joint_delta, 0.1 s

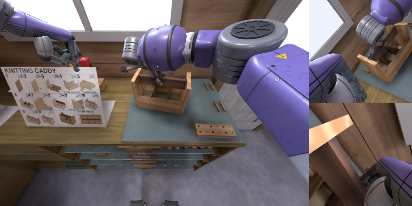R joints 121 1 -106 70 59 -97 70, 598 -32 177, -11 -50 -86, 98 -21 0, 38, tips 15 20 125, 24 73 125, 6 73 126, -10 41 66. L joints 112 74 -58 117 97 -80 11, 446 247 335, 0 0 -100, -82 57 0, 0, tips 21 -44 80, 17 -47 124, 6 -43 75, -10 -41 66. Torso joints 441. Base. Head 1 49. Camera 160 1 501, 66 1 -75, 1 -100 0

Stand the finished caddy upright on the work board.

R502496503495502498497499t500500500i500500500m500500500r500500500 Lt501500500i500499501m500500500r500500500 B500500500
